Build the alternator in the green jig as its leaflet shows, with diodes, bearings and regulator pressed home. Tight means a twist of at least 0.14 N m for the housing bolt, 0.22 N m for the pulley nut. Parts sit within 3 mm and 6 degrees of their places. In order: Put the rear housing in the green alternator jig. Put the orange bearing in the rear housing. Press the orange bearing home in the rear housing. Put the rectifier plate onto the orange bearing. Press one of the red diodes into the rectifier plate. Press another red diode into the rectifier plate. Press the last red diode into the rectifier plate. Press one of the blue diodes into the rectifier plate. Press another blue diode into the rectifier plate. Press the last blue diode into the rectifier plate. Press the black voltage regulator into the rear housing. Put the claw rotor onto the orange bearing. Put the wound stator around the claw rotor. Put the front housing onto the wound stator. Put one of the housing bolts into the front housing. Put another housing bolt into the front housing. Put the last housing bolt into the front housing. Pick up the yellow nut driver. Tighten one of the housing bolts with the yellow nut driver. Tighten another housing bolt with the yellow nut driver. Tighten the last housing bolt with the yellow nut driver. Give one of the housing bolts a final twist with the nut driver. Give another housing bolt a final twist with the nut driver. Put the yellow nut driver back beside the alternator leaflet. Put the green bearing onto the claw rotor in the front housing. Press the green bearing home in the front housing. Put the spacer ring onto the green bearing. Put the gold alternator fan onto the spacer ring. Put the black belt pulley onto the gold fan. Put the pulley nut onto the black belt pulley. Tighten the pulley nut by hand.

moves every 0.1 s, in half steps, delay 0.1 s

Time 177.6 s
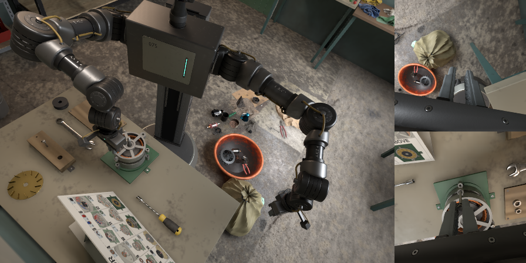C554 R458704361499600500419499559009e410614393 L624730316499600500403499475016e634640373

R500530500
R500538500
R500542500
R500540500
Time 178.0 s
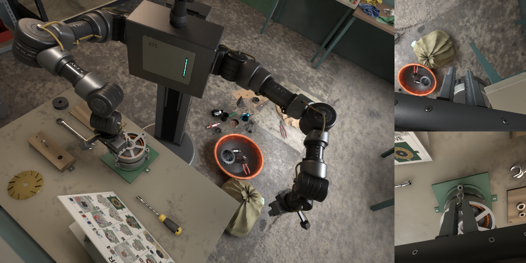C554 R458711361500600500419499559009e411619391 L624730316499600500403499475016e634640373

R498534501
R498526501
R500520500e505508496
R500512500
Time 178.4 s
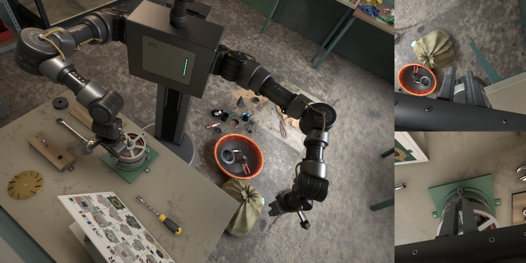C554 R458718361500600500419500559009e411623390 L624730316499600500403499475016e634640373

R500506500
hold
hold
R500504500500500500511
hold
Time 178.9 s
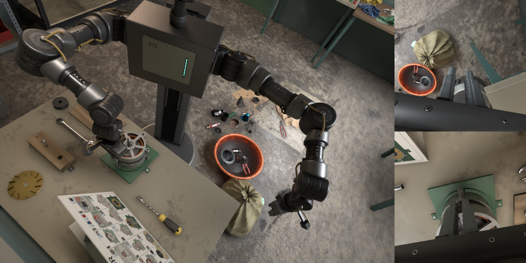C554 R458719361500600500419500559009e411623390 L624730317499600500403499475016e634640373

hold
hold
R500498500
R500488503
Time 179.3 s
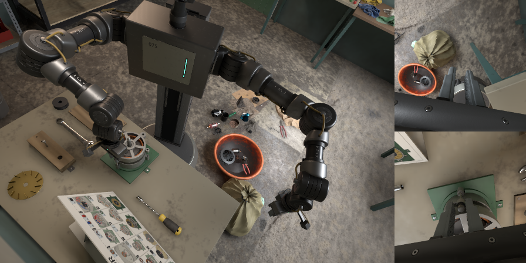C554 R458719361500600500419499559020e411623390 L624730316499600500403499475016e634640373

R497478502
R490472503
R481472504
R460482510
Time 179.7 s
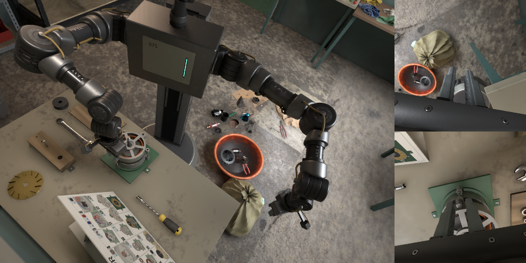C554 R455714361500600500419500559020e409620392 L624730316499600500403499475016e634640373

R439494515500498500500
R415504520
R401506523
R395506525e422496550
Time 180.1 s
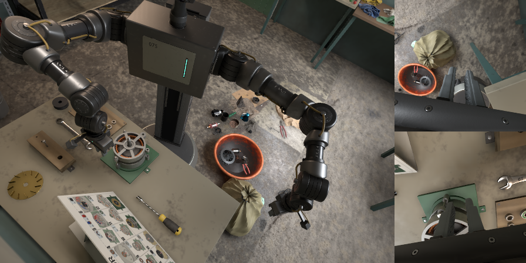C554 R440714365500600500419500558020e395619399 L624730316499600500403499475016e634640373

R396504527
R396504527
R397504526500498500500
R395506525
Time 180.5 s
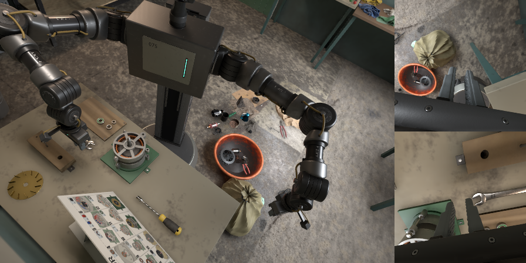C554 R416715371500600500418500557020e380620410 L624730317499600500403499475016e634640373

R393506524
R395504525e448502561
R396504524
R409502522
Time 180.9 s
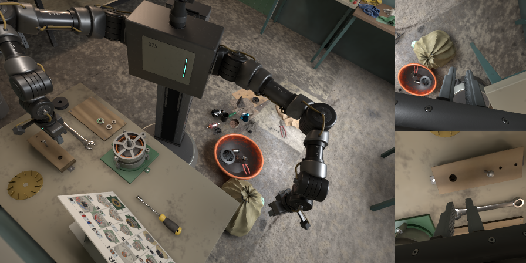C554 R394716376500600500418500557020e368621423 L624730317499600500403499475016e634640373

R424504518
R447502512
R466502508
R485500503500498500500
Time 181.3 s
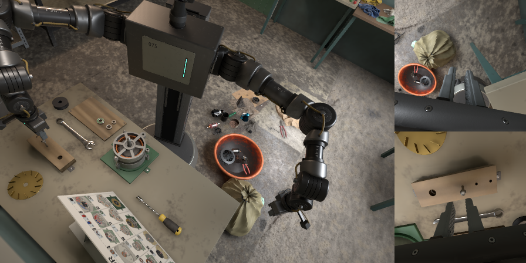C554 R384717378500600500418500557020e363622430 L624730317499600500403499475016e634640373

hold
hold
hold
R500508500500502500500
R501518502
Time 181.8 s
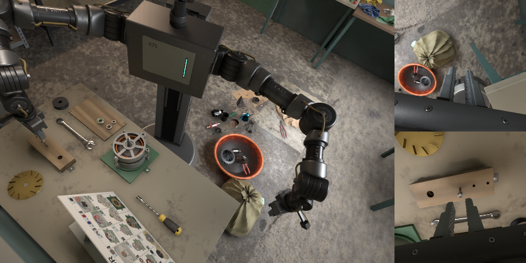C554 R384718378500600500418500557020e363623430 L624730317499600500403499475016e634640373

R501530502501502502500
R500536500501502502500
R500534500500502500500e493528498
R500528500e491528502
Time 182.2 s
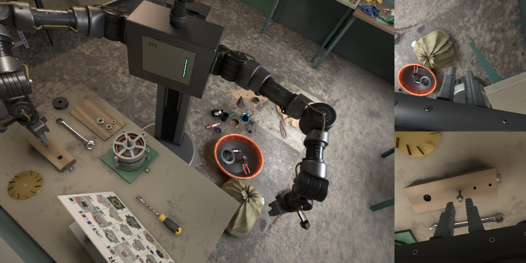C554 R384724378500600501419499558020e363627429 L624730316499600500403499475016e634640373

R498520501
R498514501
R500508500
hold
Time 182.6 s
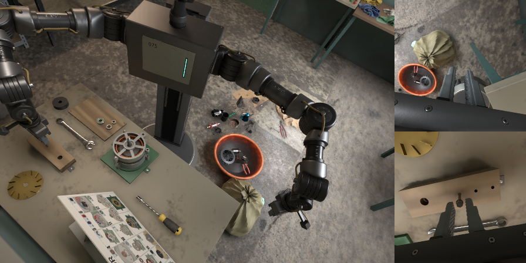C554 R384727378500600500419500558020e362630428 L624730316499600500403499475016e634640373

hold
R500498500500500500480
hold
R500500500
hold
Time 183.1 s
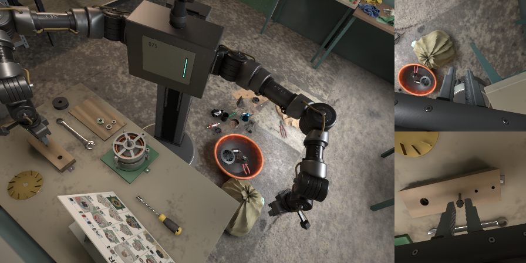C554 R384727378500600500419500558010e362630428 L624730317499600500403499475016e634640373

hold
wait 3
R500490500
R500476500
R500454500
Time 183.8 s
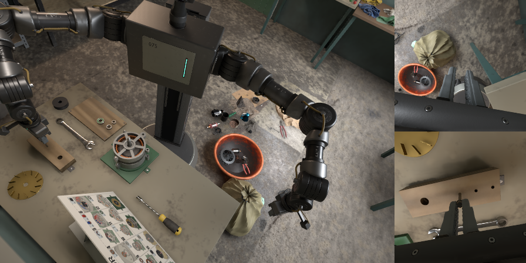C554 R384725378500600500419500558009e362629429 L624730316499600500403499475016e634640373

R503438500
R510436497500504500500
R522446493500506500500
R544462482500512500500
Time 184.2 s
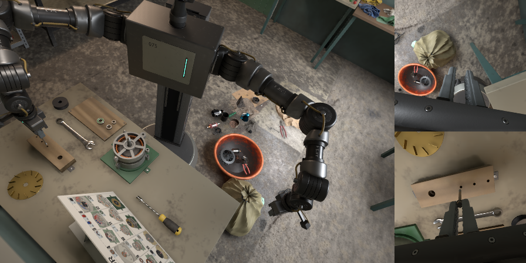C554 R387712377500600500421500561009e363623430 L624730317499600500403499475016e634640373

R567474476500518500500
R585480467500524500500e544480445
R596480465500528500500
R603478462500530500500e564472435
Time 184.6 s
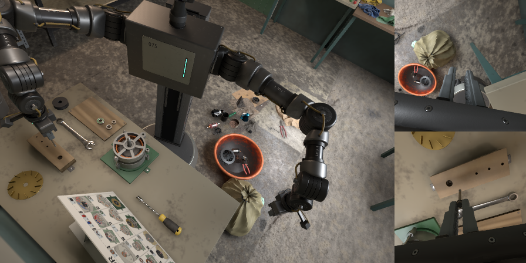C554 R402708371499600500431500572009e371619420 L624730316499600500403499475016e634640373

R604478463500530500500e573466437
R602478463500530500500e573472441
R602478463499530498500e571484445
R602478470499530498500
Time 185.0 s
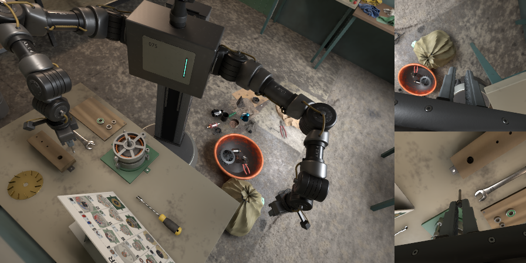C554 R426703363499600500450500587009e386613408 L624730316499600500403499475016e634640373

R602478480502528499500
R602478494502530499500e574472466
R603478509500530500500e571466475
R605476522500530500500e563474478
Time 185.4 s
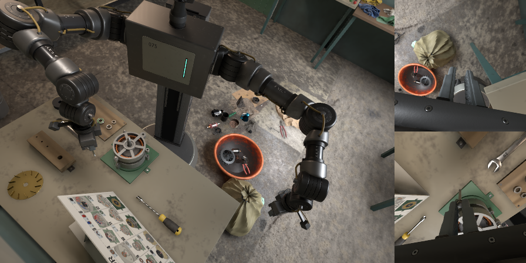C554 R447698362499600500470500595009e401609400 L624730316499600500403499475016e634640373

R606478529499528498500e561486478
R602478532499528498500
R601480530500530500500
R602478532502530499500
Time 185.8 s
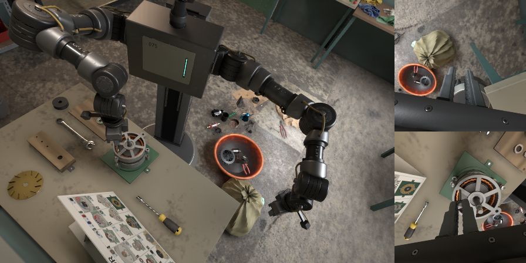C554 R466694368499600500488500599009e415606396 L624730316499600500403499475016e634640373

R601478530502528499500e579478489
R589482527502526499500e576468499
R574488523500522500500e564478500
R549504516499514498500e541500495
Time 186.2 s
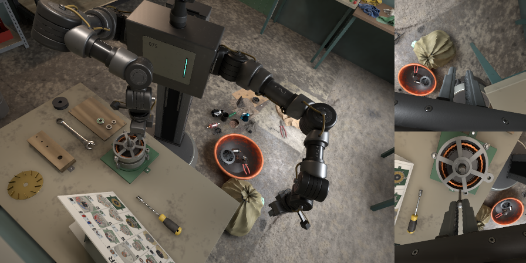C554 R485691373499600500507500600009e430601394 L625730317499600500403499475016e634640373

R529518509499508498500
R512528503502504499500
R503530500
R500526500
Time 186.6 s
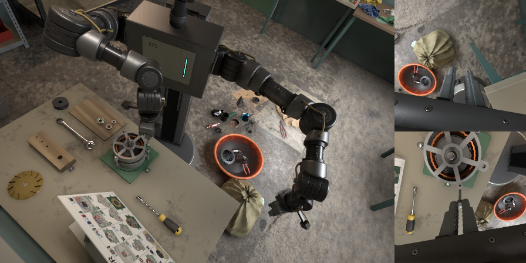C554 R489696374500600501510499599009e434605392 L624730316499600500403499475016e634640373

R498520501
R498512501
R500508500
R500504500
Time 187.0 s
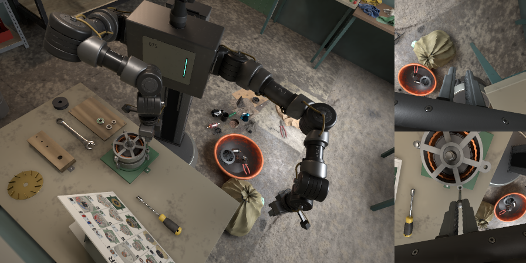C554 R489699375500600501510499599009e434607391 L624730316499600500403499475016e634640373

hold
hold
R500504503
R498508501
R498512501
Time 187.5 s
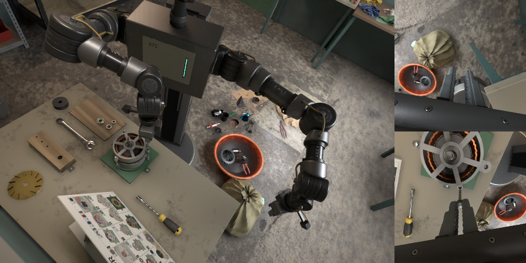C554 R489700375500600501510499599009e434608391 L624730317499600500403499475016e634640373

R498516501497500500500
R498514501
R500512500
R500514500
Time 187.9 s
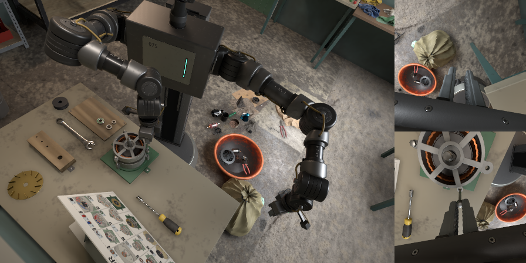C554 R489702375500600499510501599009e433610390 L624730316499600500403499475016e634640373

R500518500
R500524500
R500530500
R498538501
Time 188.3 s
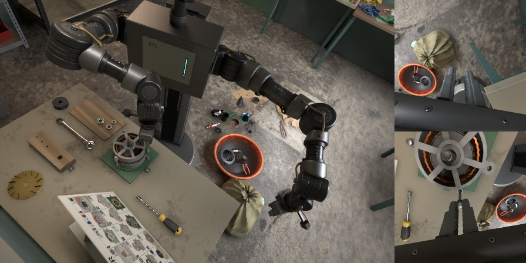C554 R489708375500600500510500599009e434613388 L624730316499600500403499475016e634640373

R498542501
R500540500
R500534500e508518494
R500526500
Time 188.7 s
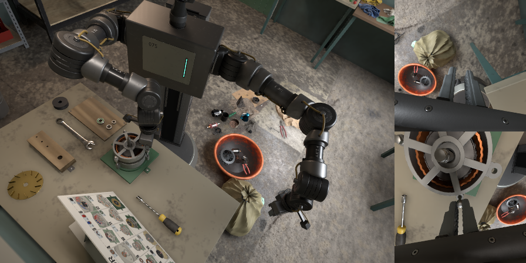C554 R489716375500600500510500599009e435619386 L624730316499600500403499475016e634640373

R498518501
R500512500
R500508500
hold
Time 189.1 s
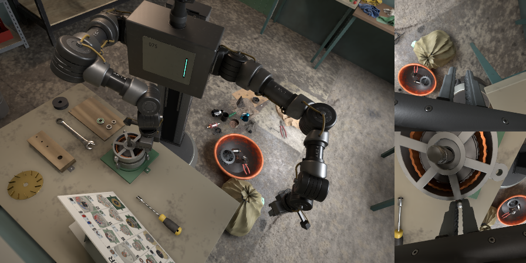C554 R489718375500600500510500599009e435620386 L624730317499600500403499475016e634640373

hold
R500504500500500500511 L487500499500498500505
R500502500 L473500500500496500500
R500494500 L447500499500492500500
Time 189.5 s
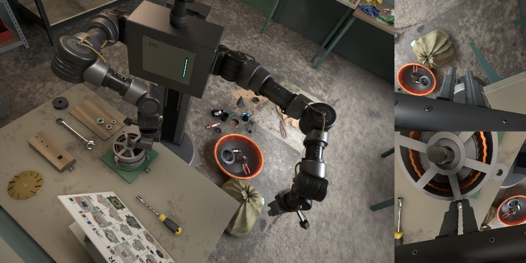C554 R489719375500600500510500599018e435621386 L621730317499600500404499473021e634640373

R500480500 L424500498500488500500
R498452501 L402500498500484500500
R498432501 L390500499499482498500
R498418501 L386498500499482498500
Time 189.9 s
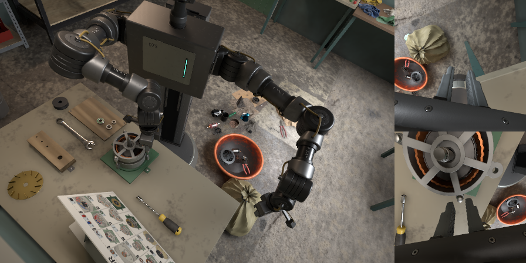C554 R489710375500600499510501599020e434615388 L603730316500600499407500464021e628640368

R498416501 L384500501500482500500e444496457
R488434504 L384500498500480500500e438492456
R473458507501498502500 L384502498500480500500
R449484512500494500500 L383502499500482500500
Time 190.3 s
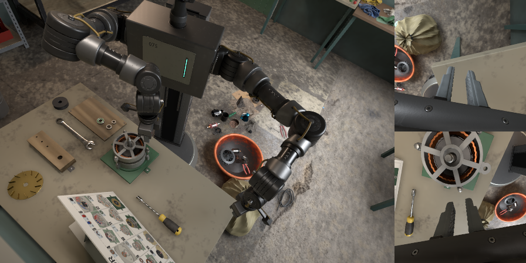C554 R485696376500600499509501600020e431605392 L576730316501600499414500450021e616639359

R429500518500492500500e433492517 L382500498500482500500e419488458
R409512522500492500500e418498520 L384498498500482500500e414484461
R397514526500492500500e407502526 L383498499497480500500e412492465
R395516530502490499500e404508531 L384500501497480500500
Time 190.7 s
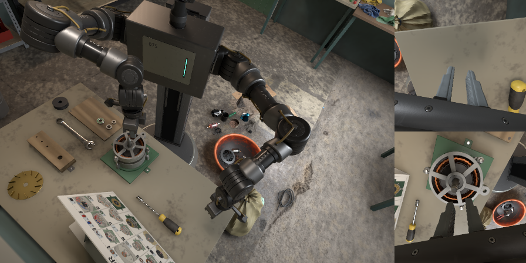C554 R469698380500600499504501600020e414605396 L555730315502600499420501440021e599638351

R394516528501490502500 L384500498500482500500
R396516527501490502500 L384502498500482500500e399502477
R396516527501490502500 L383500499500480500500e391492483
R394516528500490500500 L386500500499482498500e389494490
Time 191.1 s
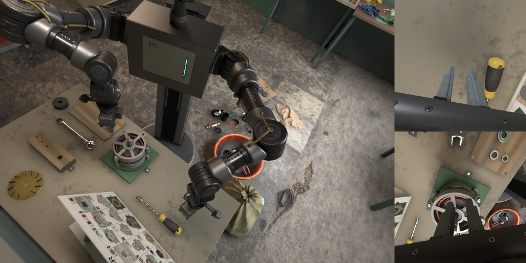C554 R445702386500600500496500600020e395607405 L528731315503600499431501428021e577638346

R394516528500490500500 L387498498497482500500
R395516530500490500500 L397500498498484501500
R396516527501490502500 L410500499498486501500
R397516526501490502500e426520572 L437502499500490500500
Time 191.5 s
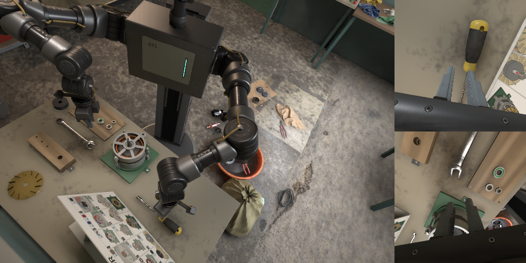C554 R426705391500600500489500599020e376612418 L510731315503600498438500421021e557640346

R398516527501492502500e433522574 L460500500500492500500
R412514525498492501500e445518570 L483500500
R428514520498494501500e458518558 L496500501
R451520511501496502500e472522533
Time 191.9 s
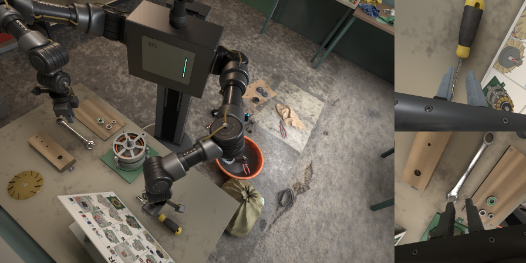C554 R407708396500600499483501599020e364616433 L504731315503600498441501419021e551640346

R472530506501496502500e484526512
R487540502
R496542501
R500532500
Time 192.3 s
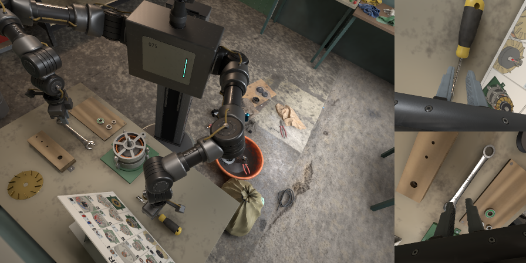C554 R403716397500600500482500598020e361622434 L505731314503600498441500419021e551640346

R501520502
R501508502
hold
R502500499
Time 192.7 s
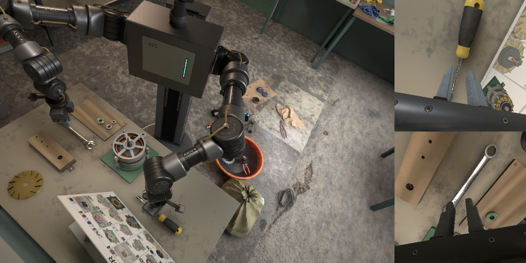C554 R403718397500600500482500598020e361624433 L505731314503600498441500419021e551640346

hold
R500500500
L500504500
L500510500
L500522500
L502536499
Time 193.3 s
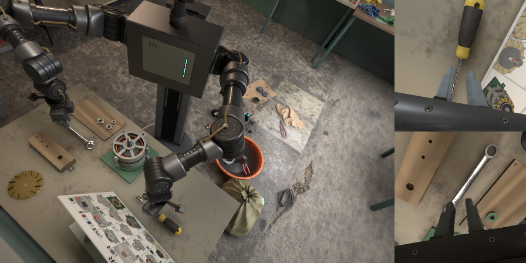C554 R403718397500600500482500598020e361624433 L505732314503600498441500419021e551642346

L503540500
L503532500497500500500
L501528502
L500528500
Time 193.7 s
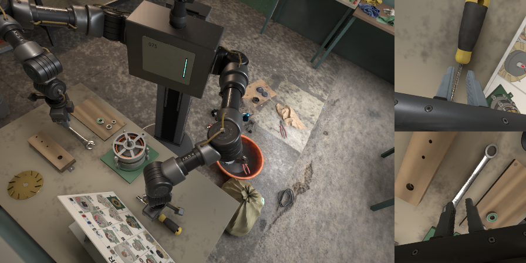C554 R403718397500600500482500598020e361624433 L505740314503600497441500419021e550647346

L502526499
L502520499
L502510499
L500504500
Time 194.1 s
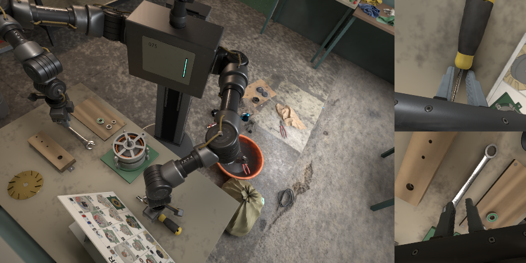C554 R403718397500600500482500598020e361624433 L505744314503600497441500419021e550650346

hold
hold
L500500500500502500478
hold
hold
